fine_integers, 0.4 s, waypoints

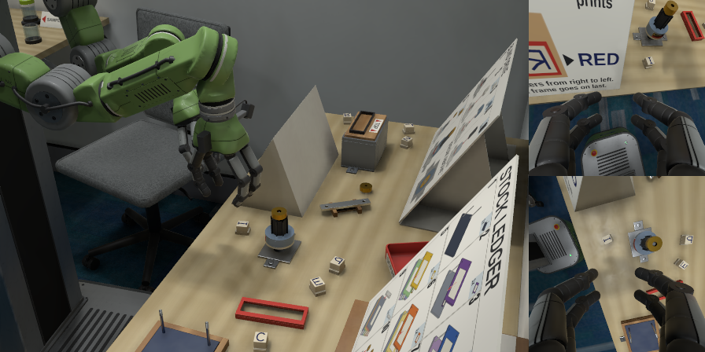R 554 -198 144, 3 4 -100, 95 -30 2, 51, tips 18 -34 147, 18 34 147, -18 34 147, -18 -34 147. L 452 -3 87, 45 -25 -86, -23 -96 16, 44, tips 18 30 147, 18 -30 146, -18 -30 146, -18 30 146. Base. Camera 900 -1093 741, -25 82 -51, 96 28 -3
55388,-19776,14387,-25228,-18521,-726,5125,1842,-3369,14671,1842,3357,14675,-1842,3356,14675,-1842,-3356,14674,45242,-298,8719,28247,-2724,7246,4395,1842,3030,14666,1842,-2966,14648,-1842,-2966,14648,-1842,2965,14649,0,0,0

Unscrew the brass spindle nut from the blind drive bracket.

64394,-16954,14343,-27517,-15184,-32,5193,1842,-3395,14675,1842,3397,14617,-1842,3397,14617,-1842,-3396,14616,46246,-7013,10327,25601,-5923,12768,4547,1842,3055,14672,1842,-3048,14657,-1842,-3048,14657,-1842,3047,14658,0,1,0
